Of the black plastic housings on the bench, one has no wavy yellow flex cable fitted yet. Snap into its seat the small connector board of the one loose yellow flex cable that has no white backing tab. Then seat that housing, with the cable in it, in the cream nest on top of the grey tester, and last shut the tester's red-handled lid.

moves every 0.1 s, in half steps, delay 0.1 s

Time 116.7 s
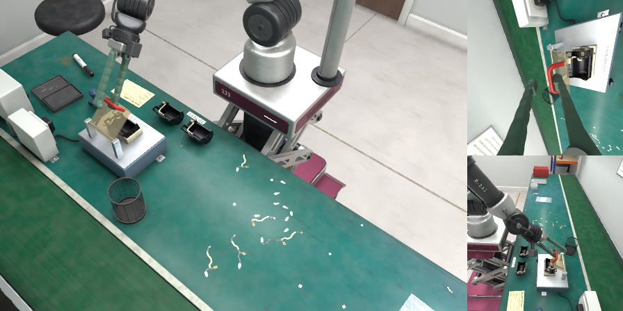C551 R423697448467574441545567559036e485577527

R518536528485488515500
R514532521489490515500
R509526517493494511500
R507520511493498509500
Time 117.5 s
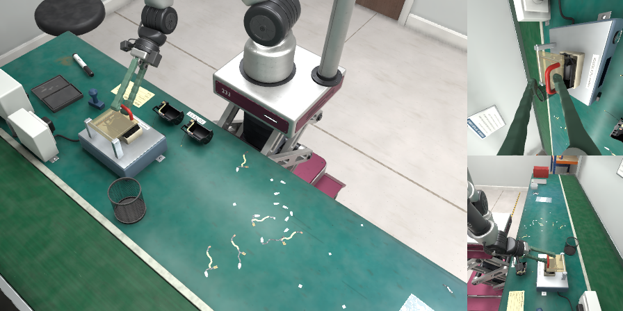C551 R428708455462557427526582551036e471588532

hold
R507496511
R514492519
R518488528504500498500
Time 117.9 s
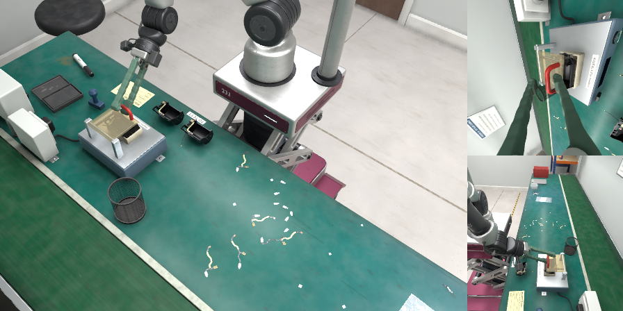C551 R429708455462557427526582551036e471587532

R520486528510500495540
R520478524515500491540
R518470522519500490540
R513464515523498488530
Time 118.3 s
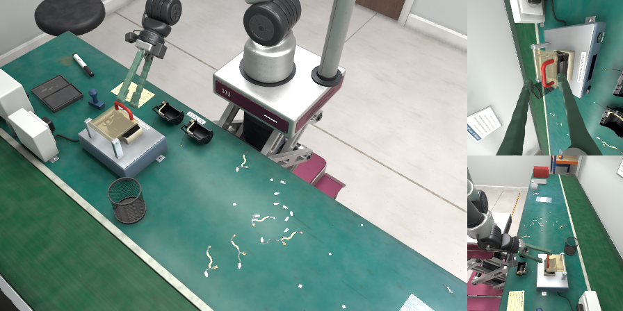C551 R433705460465564431529577556066e480581531

R507462509523498488500
R501460506523500490500
R499462506521502490500
R500466504519502490500
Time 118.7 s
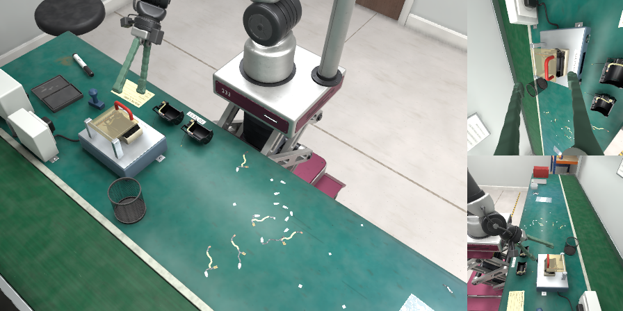C551 R435697462471577443535563569096e497570523

R502472504517500491500
R505478506513500493500
R505488506508500495500
hold
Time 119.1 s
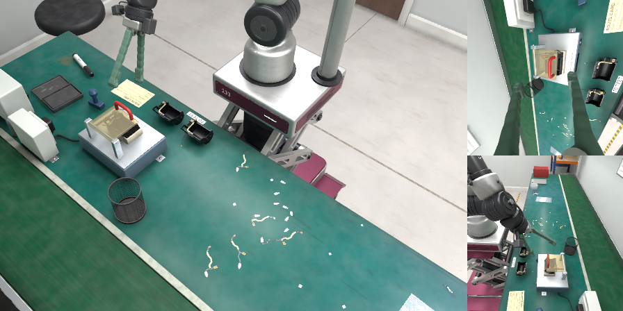C551 R435691462476586454539552576096e506566512

R504500504
hold
hold
hold
